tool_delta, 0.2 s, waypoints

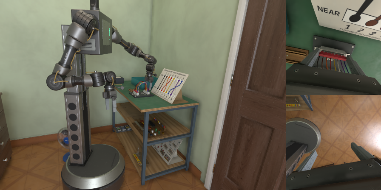R -189 401 1001, 10 98 -20, 52 -22 -82, 110. L 73 411 1672, -6 100 -3, 42 0 -91, 87. Base. Camera 1265, 1 28 96, 100 -5 0

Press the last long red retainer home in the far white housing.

R500500500 L499500504500500500490 B500500500
